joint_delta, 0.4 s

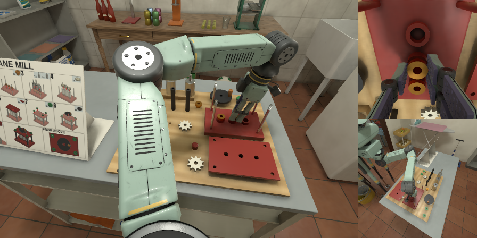R joints -8 112 91 93 73 98 23, 647 -296 73, 7 19 -98, -96 29 -1, 27. Torso joints 581. Base. Head -10 45. Camera 236 -13 493, 70 -12 -70, -17 -99 0

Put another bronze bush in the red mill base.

R467480483521498465505491 B500500500
